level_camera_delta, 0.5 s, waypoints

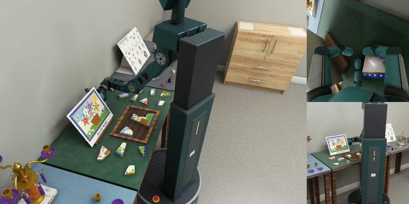R -370 931 1070, -27 66 -70, 15 75 65, 26, tips 0 -21 136, 19 11 137, -18 11 136. Base. Camera 952, 1 62 79, 100 -2 0

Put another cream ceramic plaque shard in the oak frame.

R517499516500500500501t500500500i499500499m500500499 B500500500
